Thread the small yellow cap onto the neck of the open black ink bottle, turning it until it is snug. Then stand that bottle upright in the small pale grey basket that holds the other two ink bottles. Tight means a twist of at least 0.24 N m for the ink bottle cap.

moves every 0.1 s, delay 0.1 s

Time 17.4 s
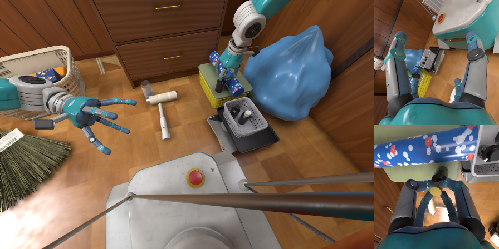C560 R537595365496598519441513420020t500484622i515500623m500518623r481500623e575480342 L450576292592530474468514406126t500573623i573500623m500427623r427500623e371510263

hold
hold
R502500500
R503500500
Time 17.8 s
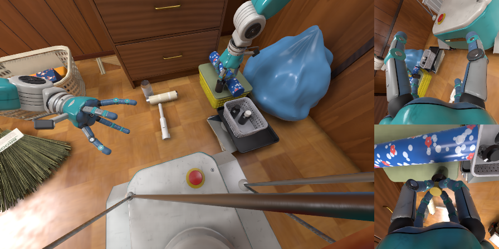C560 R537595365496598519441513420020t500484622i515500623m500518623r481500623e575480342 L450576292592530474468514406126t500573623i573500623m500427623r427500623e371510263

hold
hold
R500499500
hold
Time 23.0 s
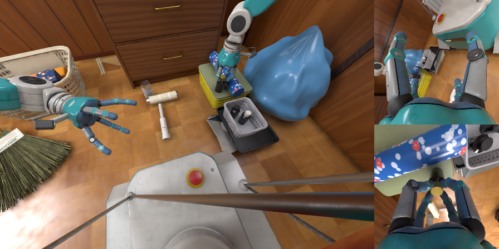C560 R537598365500600500417500444018t500485622i515500622m500517622r484500622e571485342 L450576292592530474468514406126t500573623i573500623m500427623r427500623e372511263

R501502498500548501500
R501502499500548501500
R501502499500548500500
R501502498500547500500
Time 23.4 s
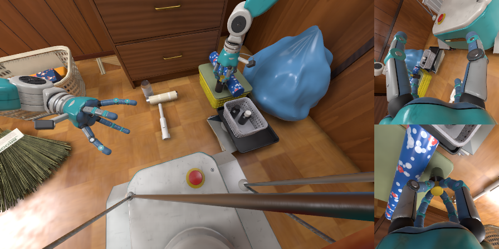C560 R537598365500600500401500511018t500485622i515500622m500517622r484500622e572485341 L450576293592530474468514406126t500573623i573500623m500427623r427500623e372510263

R501502498500547500500
R501502498500547500500
R501502499500547500500
R501502499500548501500
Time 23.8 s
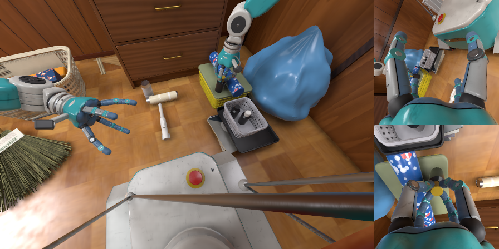C560 R537598365500600501430500572018t500485622i515500622m500517622r484500622e573486341 L450576293592530474468514406126t500573623i573500623m500427623r427500623e372510263

R501502498500548501500
R501502498499548500500
R501503499499547500500
R501503499500547500500
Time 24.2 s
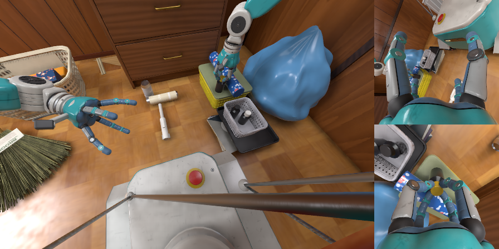C560 R537599365500600500493500600018t500485622i515500622m500517622r484500622e574488340 L450576293592530474468514406126t500573623i573500623m500427623r427500623e372510263

R501502498500547500500
R501502498500547500500
R501503499500547500500
R501503499500548500500
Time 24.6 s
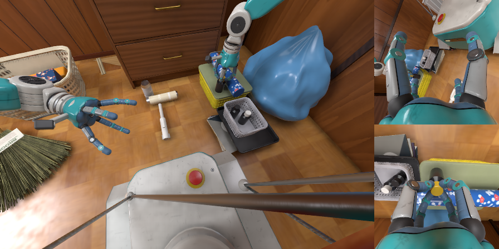C560 R537599365500600501558500582018t500485622i515500622m500517622r484500622e575489339 L450576293592530474468514406126t500573623i573500623m500427623r427500623e372510263

R501502499500548500500
R501502499500547501500
R501503499500547501500
R501502499499547500500
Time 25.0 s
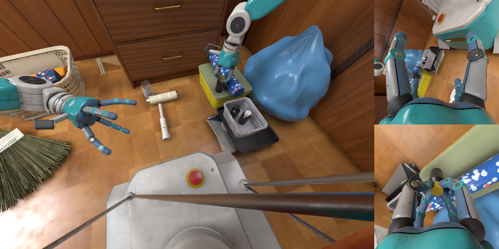C560 R537599365500600501597500525018t500485622i515500622m500517622r484500622e577491338 L450576293592530474468514406126t500573623i573500623m500427623r427500623e372510263

R501502499499543500500
R501503499500537500500
R501503498500525500500
R501503498500511500500
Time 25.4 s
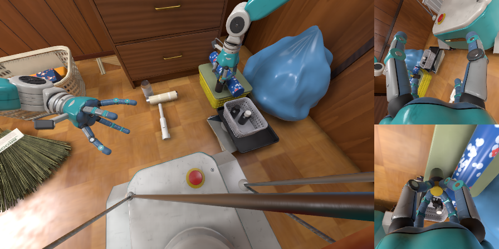C560 R536599365500600500596500474018t500485622i515500622m500517622r484500622e578492337 L450576293592530474468514406126t500573623i573500623m500427623r427500623e372510263

hold
hold
R501495498499497500500e500494502 L504500503502498500500t500496500i496500500m500504500r504500500
R501485498499492500500 L509501506504495499500t500488500i488500500m500512500r512500500
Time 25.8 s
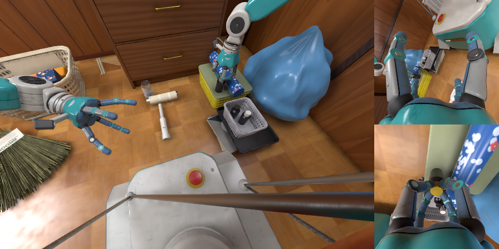C560 R537598365500600500596500473018t500485622i515500622m500517622r484500622e578492337 L451576293592530475470515406126t500572623i572500623m500428623r428500623e372511263

R500468500500484500500t500521486i469501478m501469479r530501478 L515501508507492498500t500490503i486500504m500514504r514500504
R499454499501477500500t500517490i475501485m501475485r525501485 L518503510509490498500t500499500i499500500m500501500r501500500
R493452492501474500500t500518489i473501483m501473483r526501483 L519504512509489499500t500500499i498500499m500502499r502500499
R488461486500473500500t500520487i470501479m501470480r529501480e506472504 L518504512509489499500t500501498i501500498m500499498r499500498
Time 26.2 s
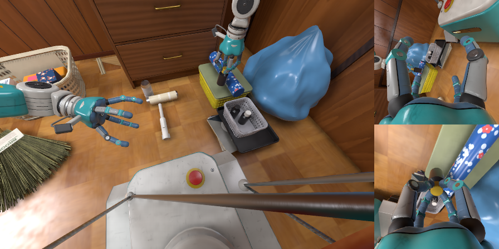C560 R536582364500600501600500503018t500485622i516500623m500517622r484500622e584480339 L458578298595530491483527405114t500565624i563500625m500437625r437500625e373515259

R487475486499471500500t500523485i467501476m501467477r532501477e499482504 L519503512509489498500t500498499i499500499m500501499r501500499
R490487488499470499500t500524484i466501474m501466475r533501475e496492503 L519503512509489498500t500496501i496500501m500504501r504500501
R491495488500469499500i466501474r533501475e494497503 L520504511509490498500t500482502i474500501m500526501r526500501
R489496488500469500500i466501474m501466475r533501475e493497503 L519504511509490498500t500498500i499500500m500501500r501500500
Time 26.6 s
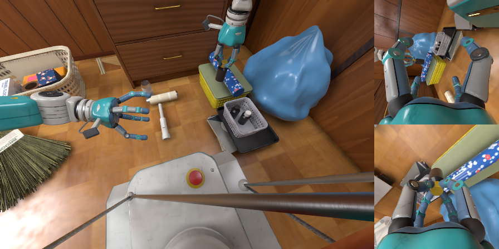C560 R531576358500600500589499546018t500485622i516500623m500517622r484500622e583474340 L466580303596527510498540408101t500559624i556500625m500443625r443500625e378522254

R486498484500469500500e491499503 L519504512509489498500t500493500i490500500m500510500r510500500
R484498482500470500500e489500503 L519504512510489499500t500508498i512500498m500488498r488500498
R484498481500470500500e488500503 L519504512510489499500
R484498481500469500500e487500504 L520504512509489498500
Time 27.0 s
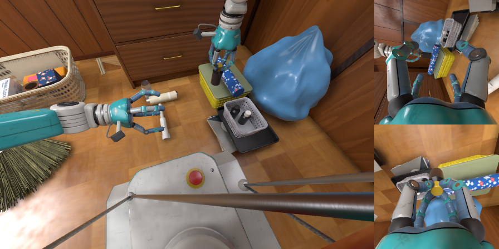C560 R524575351500600500558500581018t500485622i516500623m500517622r484500622e579474342 L475582309593522528513552416101t500559624i556500624m500444624r444500624e387530248

R484497481500469500500e486500504 L519504512509489498500
R483498481500469500500e484500504 L519503512509489498500
R483497482500470500500e483499503 L519503512509490498500
R484498481500469500500e482500503 L520504512509490498500
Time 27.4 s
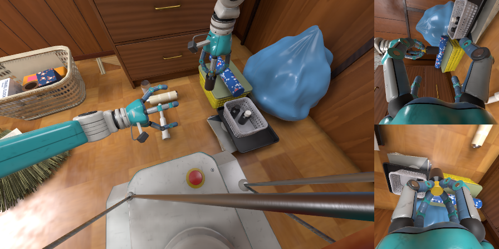C560 R517575343500600500516500599018t500485622i516500623m500517622r484500622e572474344 L483584315588514545528562427107t500561623i560500623m500440623r440500623e400538242

R484497481500469500500 L520504512509489499500
R483498481500469500500 L519504511509489499500
R483498481500469499500 L515503509507491499500
R484498481500470499500e478498502 L510502506505494499500
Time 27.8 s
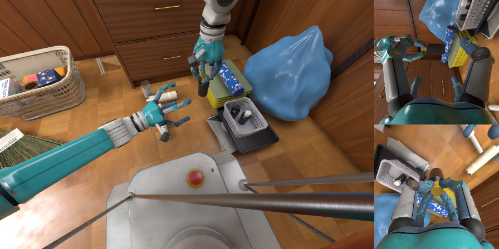C560 R510575335500600500469500595018t500485622i516500623m500517622r484500622e564474345 L491586320581505558539570440107t500561623i560500623m500440623r440500623e416542238

R487497485500476500500e482497501 L505500503
R492498490500484500500e488498501
R496498495500492500500
hold
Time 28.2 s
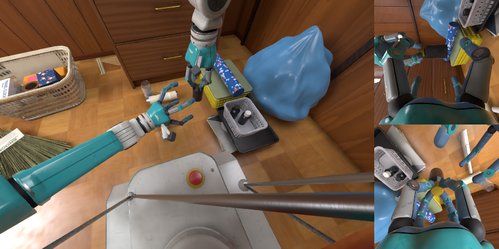C560 R506574331500600500446500584018t500485622i516500623m500517622r484500622e558473345 L492587321580504560541571442107t500561623i560500623m500440623r440500623e419542238

R500498499i466501474m501466475r533501475
Ri466501474m501466475r533501475
Ri466501474m501466475r533501475
Ri466501474m501466475r533501475
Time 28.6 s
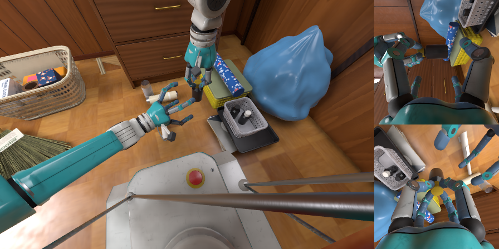C560 R505574331500600500446500584018t500485622i516500623m500517622r484500622e558473345 L492586321580504560540571442107t500561623i560500623m500440623r440500623e419542238

Ri466501474m501466475r533501475 L500498499
Ri466501474m501466475r533501475 L500497499
Ri466501474m501466475r533501475
Ri466501474m501466475r533501475
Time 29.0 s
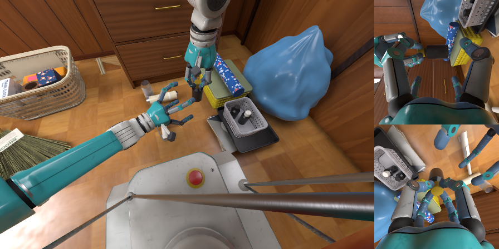C560 R505574331500600500446500584018t500485622i516500623m500517622r484500622e558473345 L492586320580504560540571442107t500561623i560500623m500440623r440500623e419542238

Ri466501474m501466475r533501475
Ri466501474m501466475r533501475
Ri466501474m501466475r533501475 L506499505t500488500i492500500m500508500r508500500
Ri466501474m501466475r533501475 L517500515t500485500i488500500m500512500r512500500
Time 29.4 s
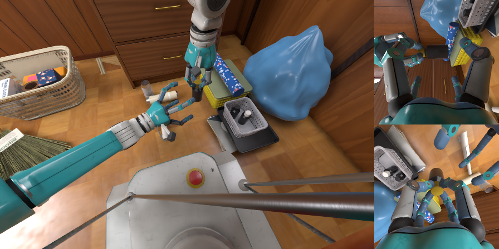C560 R506574331500600500446500584018t500485622i516500623m500517622r484500622e558473345 L493586321580504560540571442104t500559623i559500623m500441623r441500623e420542238

Ri466502474m501466475r533502475 L524500520i488500500m500512500r512500500
Ri466502474m501466475r533502475 L524500519i488500500m500512500r512500500
Ri466502474m501466475r533502475 L519500514i488500500m500512500r512500500
Ri466502474m501466475r533502475 L512499509t500498500i488500500m500512500r512500500
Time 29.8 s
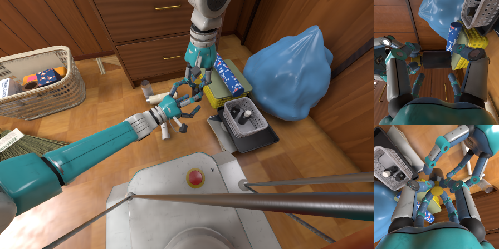C560 R506574331500600500446500584018t500485622i516500623m500517622r484500622e558473345 L503587329580503560541571442077t500546623i544500623m500456623r456500623e430540248

Ri466502474m501466475r533502475 L505498504t500496500i488500500m500512500r512500500
Ri466502474m501466475r533502475 L502498501t500493500i488500500m500512500r512500500
Ri466502474m501466475r533502475 Lt500488500i495500500m500505500r505500500
Ri466502474m501466475r533502475 Lt500488500m500500499r499500500
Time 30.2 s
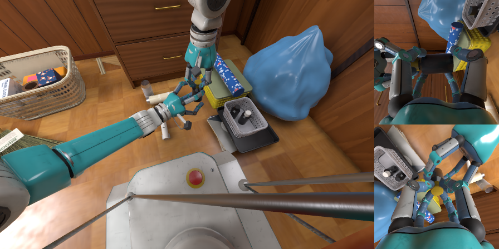C560 R506574331500600500446500584018t500485622i516500623m500517622r484500622e558473345 L504587330580504560541571442059t500539623i534500624m500466624r466500624e432539250

Ri466502474m501466475r533502475 Lt500498500i495500499m500505499r505500499
Ri466502474m501466475r533502475 Lt500492497i479500493m500521493r521500493
Ri466502474m501466475r533502475 Lt500482493i466500484m500535484r536500483
Ri466502474m501466475r533502475 Lt500475489i461500478m500539478r537500479
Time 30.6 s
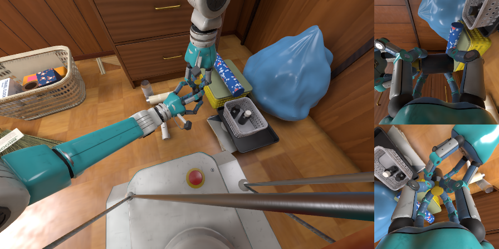C560 R506574330500600500446500584018t500485622i516500623m500517622r484500622e558473345 L504587330580504560540571442053t500535622i531500623m500468623r470500622e432539250

Ri466502474m501466475r533502475 Lm500538480r535500481
Ri466502474m501466475r533502475 Lt500478492m500537480r536500480
Ri466502474m501466476r533502475 Lt500479492i463500480
Ri466502474m501466476r533502475
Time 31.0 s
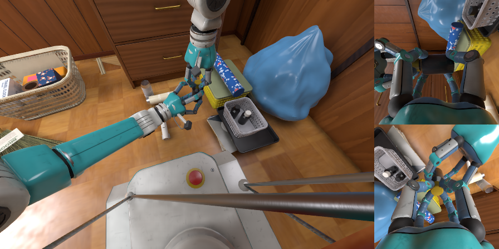C560 R505574330500600500446500584018t500485622i516500623m500517622r484500622e558473345 L504587330580504560540571442050t500533621i531500622m500469622r470500622e432539250

Ri466502474m501466475r533502475 Li464499480r536499480
Ri466502474m501466475r533502475
Ri466502474m501466475r533502475
Ri466502474m501466475r533502475
Ri466502474m501466475r533502475
R500498500501505500500i466502474m502466475r533502475 Li463499480r536499480
R500498500501514500500i466502474m502466475r533502475 Li463499480r536499480
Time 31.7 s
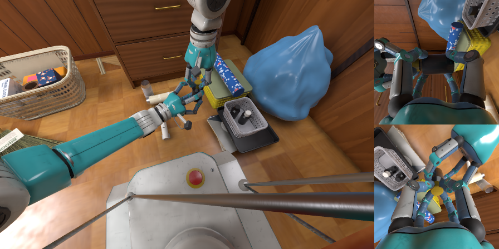C560 R506574330500600500448500586018t500485622i516500623m500517623r484500622e558473345 L504587330580504560540571442050t500533621i531500622m500469622r470500622e432539250

R500498500500521501500i466502474m502466475r533502475 Lt500480492i464499480r536499480
R500498501500523501500i466502474m502466475r533502475 Li464498480r536498480
R500498500500522500500i466502474m502466475r533502475 Li464498480r536498480
R500498500500521500500i466502474m502466475r533502475e502503499 Li464498481r536498480
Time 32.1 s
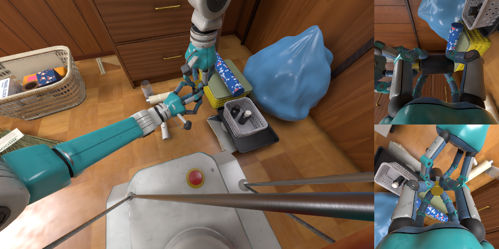C560 R505574330500600500477500597018t500485622i516500623m500517623r484500622e561476345 L504587330580504560540571442050t500532621i530500622m500469623r470500623e432539250

R500498501500517500500i466502474m502466475r533502475 Lt500480493i464498481r536498480
R500498501500511500500i466502474m502466475r533502475 Li464498481r536498480
R500498500500507500500i466502474m502466474r533502474 Li464498481r536498480
R500498500501507500500i466502474m502466474r533502474 Li464498481r536498480
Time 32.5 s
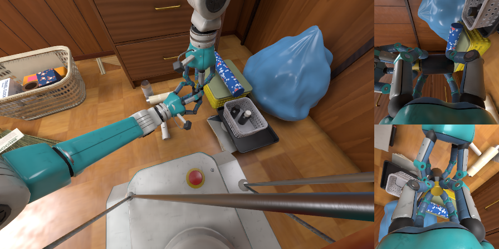C560 R505574330500600500493500600018t500485622i515500623m500517623r484500622e561477345 L504587330580504559540571441050t500532621i530500622m500469623r470500623e432539250

R500498500501507500500i466502474m502466474r533502474 Li464498481r536498480
R500498501500506500500i466502474m502466474r533502474 Li464497481r536497480
R500498500500500500500i466502474m502466474r533502474 L500498500500500500500i464497481r536497480
Ri466502474m502466474r533502474 Li464497481r536497480
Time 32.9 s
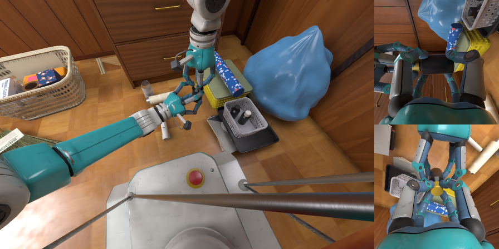C560 R505575330500600500499500600018t500485622i515500623m500517623r484500622e562477344 L504587330581504559539571441050t500532621i530500622m500469623r470500623e432539251

Ri466502474m502466474r533502474 Li464497481r536497480
Ri467502474m502466474r533502474 Li464497481r536497480
Ri467502474m502466474r534502474 Li464497481r536497480
Rt500523484i467502474m502466474r534502474 Lt500481493i465498482m500536480r535498481
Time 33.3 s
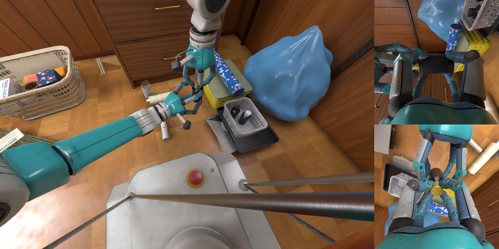C560 R505574330500600500498500600018t500485622i515500623m500517623r484500622e562477344 L504587330581504558539571441050t500532621i530500622m500469623r470500623e431539251

R500498499500496500500i467502474m502466474r534502474 Lt500491498i482498494m500519494r518498494
R499498499500489500500i467502474m501466474r533502474 L499499499t500501500i500500501m500500501r500500501
R499499499500489500500i467503474m501465474r533503474 Lt500502500i501500500m500499500r499500500
Ri466503474m501465474r533503474 Lt500502500i502500500m500498500r498500500
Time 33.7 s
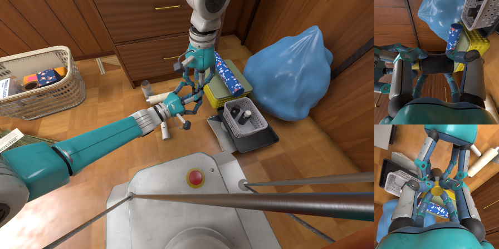C560 R505575330501600500486500599018t500485622i515500623m500517623r484500622e561477345 L504587330581504559539571441055t500535622i532500623m500466624r468500624e431539250

R500498499500499500500t500523485i466503474m501465474r533503475 Lt500502500i503500500m500497499r496500499
Ri466503474m501465474r533503475 L500498499t500508500i511500500m500489499r488500499
Ri466503474m501465474r533503475 L496498496t500520501i522500500m500479499r477500499
Ri466503474m501465474r533503475 L491498493t500525501i524500500m500477499r473500499
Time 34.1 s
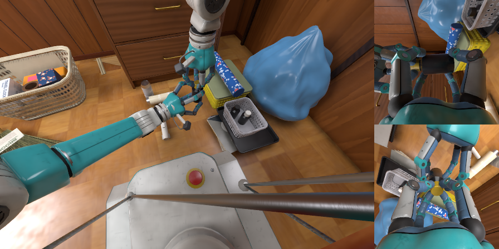C560 R505575330501600500485500599018t500485622i515500623m500517623r484500622e561477345 L503587329580504559540571441073t500544622i542500623m500457623r458500623e431539249

Ri466503474m501465474r533503475 L482496488t500514501i516500500m500485500r483500500
Ri466503474m501465474r533503475 L473495482t500504500i507500500m500494500r493500500
R506500499500501500500i466503474m501465474r533503475 L467491480499500503500i501500500r500500501
R515503497500503500500i466503474m501465474r533503475 L467485483496500506500r501500500
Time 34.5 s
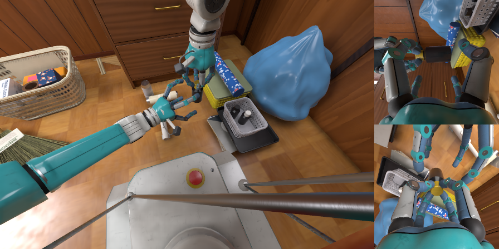C560 R506575330501600500486500599018t500485622i515500623m500517623r484500622e562477345 L492585323580506559538571441101t500557623i557500623m500443623r442500623e418542240

R527507494500505500500i466503474m501465474r533503475 L467481486494500508500r501500500
R537510491500508500500i466503474m501465473r533503475e529504496 L466479488493500508500
R542512489500509501500i466503474m501465473r533503475e533504494 L471481489494500507500
R543512489501509501500i466503474m501465473r533503475 L479486492496501505500
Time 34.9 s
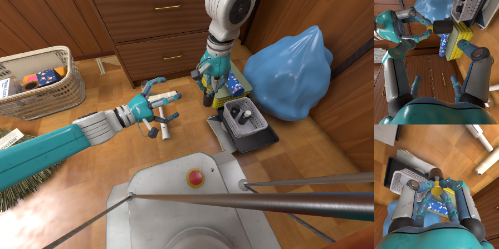C560 R520579326500600500496500600018t500485622i515500623m500517623r484500622e573478343 L478578317578521558530569434100t500557623i557500623m500443623r443500623e393536237

R543512489500509500500i466503474m501465473r533503475 L489491495498501503500
R543512489500509500500i466503474m501465473r533503475
R543512489500509500500i466503474m501465473r533503475 L499498500
R543512489500510500500i466503474m501465473r533503475e532502485
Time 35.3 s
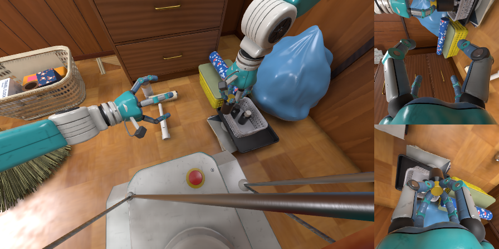C560 R539585321500600500510500600018t500485622i515500623m500517623r484500622e589481337 L475576316578525557528568433100t500557623i557500623m500443623r443500623e388533239

R543512489500510500500i466503474m501465473r533503475e530501484
R543512489500509500500i466503474m501465473r533503475e530501483
R536510491500507500500i466503474m501465473r533503475e524501485
R523506494500505500500i466503474m501465473r533503475e515500490
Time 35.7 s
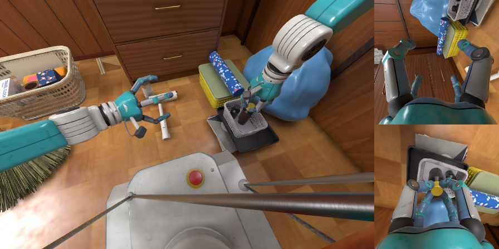C560 R556591317500600500523500597018t500485622i515500623m500517623r484500622e601481330 L475576316578525557528568433100t500557623i557500623m500443623r443500623e388533238

R511502497i466503474m501465473r533503475
Ri466503474m501465473r533503475
Rt500522485i466503474m501465473r533503475
R500498500i466503474m501465473r533503475
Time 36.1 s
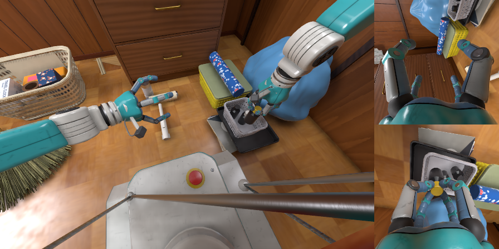C560 R559592316500600500525500597018t500485622i515500623m500517623r484500622e603481328 L475576316578525557528568433100t500557623i557500623m500443623r443500623e388533238

Ri466503474m501465473r533503475
R499504500i466503474m501465473r533503475
R498512499i466503474m501465473r533503475
R499522499i466503474m501465473r533503475
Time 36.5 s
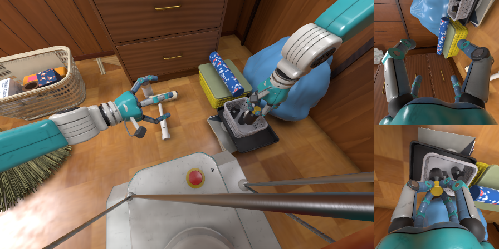C560 R559594316500600500525500597018t500485622i515500623m500517623r484500622e602484328 L475576316578525557528568433100t500557623i557500623m500443623r443500623e388533238

R500530499i466503474m501465472r533503475
R500535500i466503474m501465472r533503475e486527498
R500536500i466503474m501465472r533503475e485528497
R500529500i466503474m501465473r533503475e488523496
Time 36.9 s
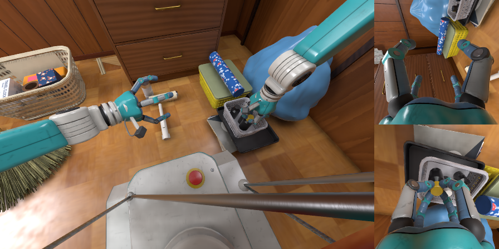C560 R558609316500600500525500597018t500485622i515500623m500517622r484500622e597495327 L475576316578525557528568433100t500557623i557500623m500443623r443500623e388533239

R500519499i466503474m501465473r533503475e493516496
R500508500i466503474m501465473r533503475e496508498
R500502500i466503474m501465473r533503475
Ri466503474m501465473r533503475
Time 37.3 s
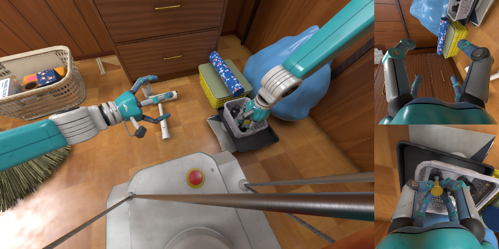C560 R558615316500600500525500597018t500485622i515500623m500517623r484500622e594499326 L475576316578525557528568433100t500557623i557500623m500443623r443500623e388533238

Ri466503474m501465472r533503475
Ri466503474m501465472r533503475
R500500500i466503474m501465472r533503475
R500502500i466503474m501465473r533503475
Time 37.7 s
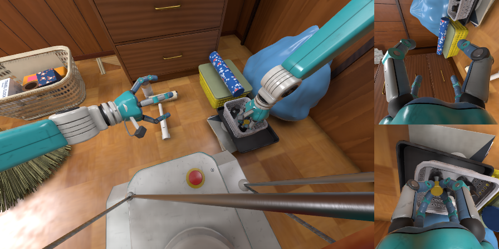C560 R558615316500600500525500597018t500485622i515500623m500517622r484500622e594499326 L475576316578525557528568433100t500557623i557500623m500443623r443500623e388533238

R500503500i466503474m501465473r533503475
R501503500i466503474m501465473r533503476
R500503500i466503474m501465472r533503475
R500498500i466503474m501465473r533503475
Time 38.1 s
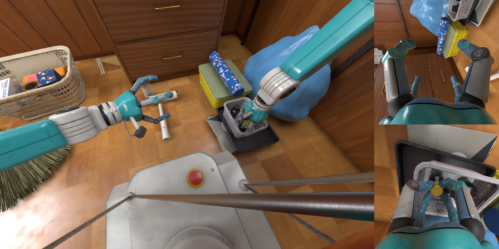C560 R559617316500600500525500597018t500485622i515500623m500517622r484500622e594500326 L475576316578525557528568433100t500557623i557500623m500443623r443500623e388533238

Ri466503474m501466474r533503475
Ri466503474m501466474r533503476
Ri466503474m501465473r533503475
Ri466503474m501465473r533503475
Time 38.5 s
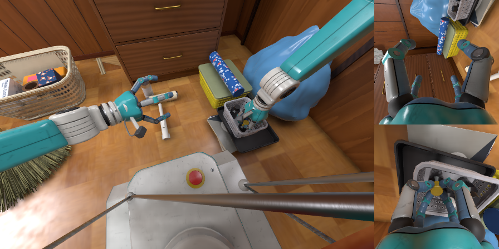C560 R558616316500600500525500597018t500485622i515500623m500517622r484500622e594500326 L475576316578525557528568433100t500557623i557500623m500443623r443500623e388533238

Ri466503474m501465473r533503475
Rt500519488i470502479m501469479r529502480
R500499499t500509496i486502493m501486493r513502494
R500500499t500499500i501500500m500501500r500500501
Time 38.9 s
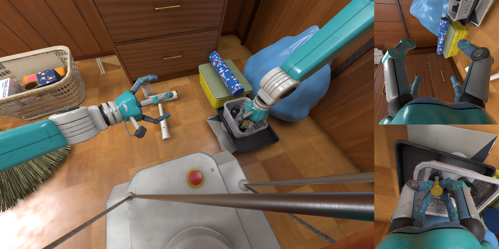C560 R558616316500600500525500597018t500485622i515500623m500517623r484500622e594500326 L475576316578525557528568433100t500557623i557500623m500443623r443500623e388533238

Rt500498500i502500500m500502500r498500500
Rt500497500i503500500m500502500r498500500
Rt500497500i503500500m500503500r497500499
R500498500t500492500i509500500m500508500r492500500
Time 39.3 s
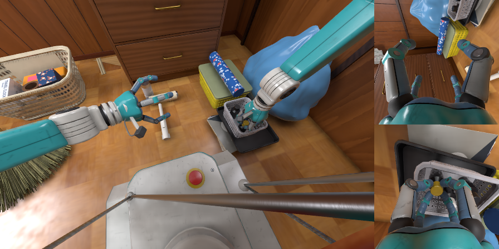C560 R558617316500600500525500597025t500481623i519500623m500520623r481500623e594500326 L475576316578525557528568433100t500557623i557500623m500443623r443500623e388533238

R500494500m500508500r491500500
R500488500m500505500r494500500
R500476500t500497500r497500500
R500463500501500500500
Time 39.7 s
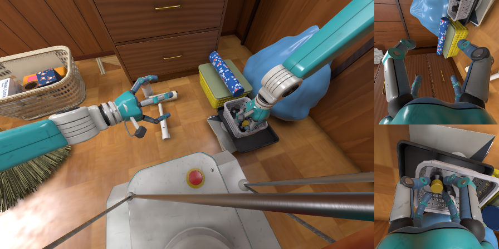C560 R558612315500600500525500597038t500474623i526500623m500526623r473500623e596497327 L475576316578525557528568433100t500557623i557500623m500443623r443500623e388533238

R500458500504500500500e517473502
R500460499509500500500e517479498
R500460498512500500500e519483493
R500459498513500500500e518484492
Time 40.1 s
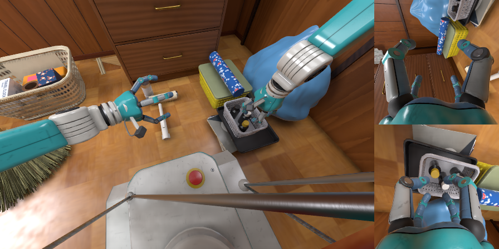C560 R558594315500599511525489596039t500473623i527500623m500526623r473500623e604486326 L475576316578525557528568433100t500557623i557500623m500443623r443500623e388533238

R500464499512500500500
R500474500509500500500
R500486500505500500500
R500494500
